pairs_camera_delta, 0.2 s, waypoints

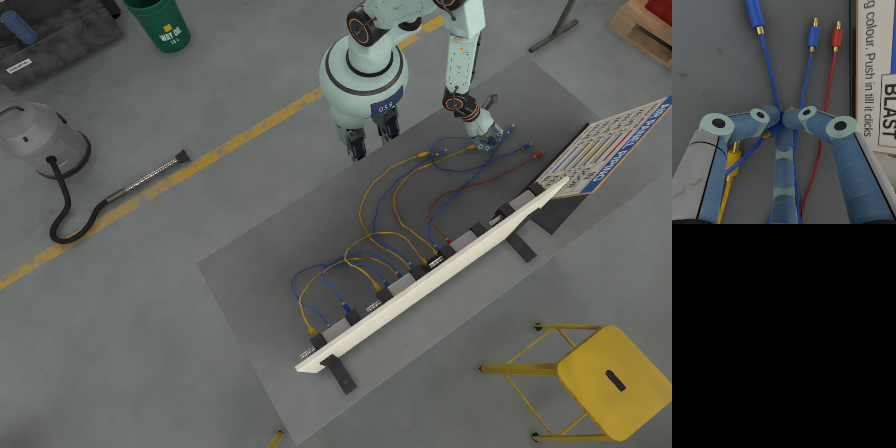R 530 -279 1341, 67 44 60, 8 76 -65, 7, tips 0 -13 145, 6 4 144, -12 7 146. Base. Camera 2083, -8 -36 -93

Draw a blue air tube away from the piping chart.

position x=+1 y=-2 z=+18 rotation rx=-0.3 ry=-2.1 rz=-6.6 grip=-7 thumb thumb_x=+0 thumb_y=+7 thumb_z=-3 index index_x=+0 index_y=-1 index_z=+0 middle middle_x=+8 middle_y=-9 middle_z=-6 | base forward=+0 left=+0 turn_left=+0.0
